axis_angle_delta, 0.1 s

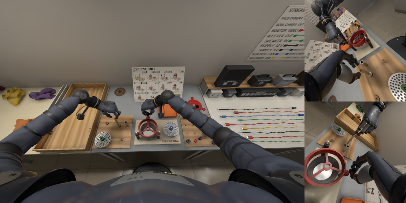R 472 29 999, 4 2 -100, 16 99 2, 11, tips 15 33 124, 24 59 125, 6 57 125, -10 43 56, -22 42 51. L 440 251 1017, 0 0 -100, -4 100 0, 22, tips 15 -29 124, 23 -65 126, 6 -65 126, -10 -40 66, -22 -39 60. Base. Head 0 54. Camera 123 0 1624, 58 0 -81, 0 -100 0

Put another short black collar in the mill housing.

right position: 0.0 0.1 -1.7; rotation: -0.47 0.88 0.06 0.1; gripper: 0.0; thumb: 0.0 1.3 -0.4; index: -0.1 -0.7 -0.2; middle: 0.0 -0.8 -0.4; ring: 0.0 0.0 0.0; little: 0.0 0.0 0.0
left position: 0.0 0.0 0.0; thumb: 0.0 0.0 0.0; index: 0.1 0.0 0.0; middle: 0.0 0.0 0.0; ring: 0.0 0.0 0.0; little: 0.0 0.0 0.1
base: 0.0 0.0 0.0
